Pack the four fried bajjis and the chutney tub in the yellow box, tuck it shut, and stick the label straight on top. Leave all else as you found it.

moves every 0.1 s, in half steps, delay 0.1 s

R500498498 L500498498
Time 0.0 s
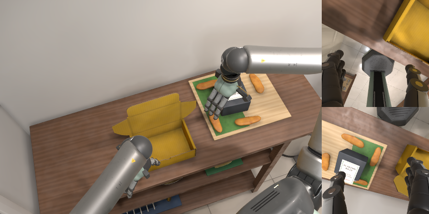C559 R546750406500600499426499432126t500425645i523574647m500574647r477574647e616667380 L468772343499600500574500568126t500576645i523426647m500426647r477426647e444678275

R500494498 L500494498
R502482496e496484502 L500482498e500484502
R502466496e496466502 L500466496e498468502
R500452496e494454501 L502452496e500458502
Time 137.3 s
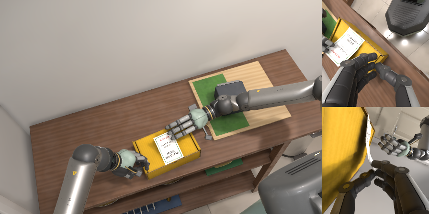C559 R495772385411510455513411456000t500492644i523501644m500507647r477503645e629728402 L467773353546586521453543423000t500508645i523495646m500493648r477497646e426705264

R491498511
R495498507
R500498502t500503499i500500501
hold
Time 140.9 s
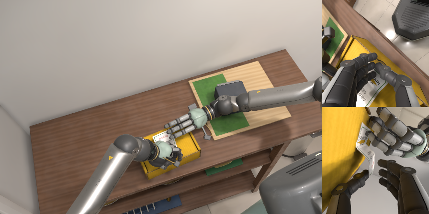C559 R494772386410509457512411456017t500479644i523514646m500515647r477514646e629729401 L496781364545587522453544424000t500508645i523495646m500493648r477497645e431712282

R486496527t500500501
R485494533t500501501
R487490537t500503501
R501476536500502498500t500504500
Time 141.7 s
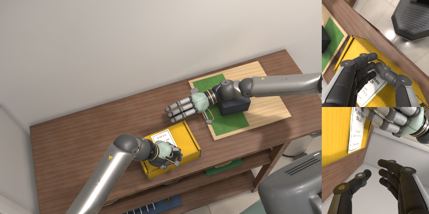C559 R497764400408517464499409459014t500482645i523514646m500515647r477515647e631722403 L496780364545587521453543423000t500508645i523495646m500493648r477497646e431712282

R544480520492520475500 L483488536
R523488510495512486500t500501500 L486506527
L495522510
L500518500
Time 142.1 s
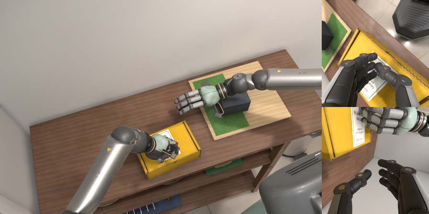C559 R505761405408528474481408466014t500483645i523514646m500515647r477515647e643714401 L493780370545587521453543423000t500508645i523495646m500493648r477497646e432711286

hold
L498508496500498500500
hold
Lm500503499
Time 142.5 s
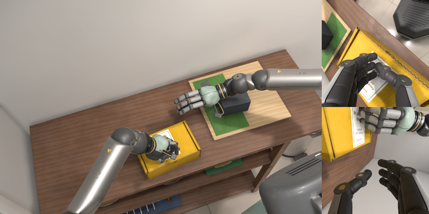C559 R505761404408528474482408466013t500483645i523514646m500515647r477515647e643714401 L494780370545587522453544423000t500508645i523495646m500493648r477498645e432712286

hold
hold
R498500498
hold
R498498498
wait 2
R514498499500502496500t500497500i500504500m500503500r500503500 L500496498
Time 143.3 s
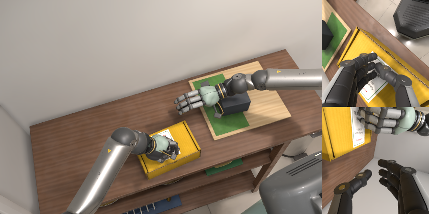C559 R505761404408528474482408466013t500483645i523514646m500515647r477515647e642715401 L494780370545587522453544423000t500508645i523495646m500493648r477498645e432712286

R530496497499504494500t500494500i500507500m500507500r500507500 L496486502e501482510
R548492496497506492500t500490500i500510500m500510500r500510500 L488482523e506480524
R561490490495508490500t500489500i500511500m500511500r500511500 L481488540
R574490491495510488500 L487506529
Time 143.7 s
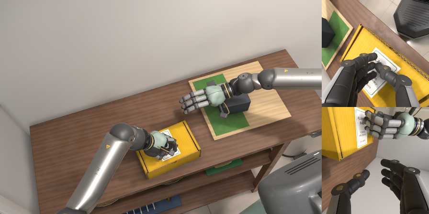C559 R512760404408532477476408468027t500477645i523522646m500522647r477522647e648713399 L491778374545587521453543423000t500508645i523495646m500493648r477497646e432710288

R574490493497510486500 L497520508
R570490492497508486500 L500516498
R557492491497506490500 L499506494
R542496494495506492500 L499496494
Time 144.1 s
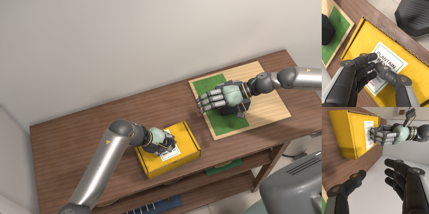C559 R528758403410540482466410473039t500471645i523528646m500528647r477528647e662708391 L490780377545587522453544423000t500508645i523495646m500493648r477497645e434711291

R530498497497504494500 L498486500
R516498499 L488482523
L481490540
L487508529
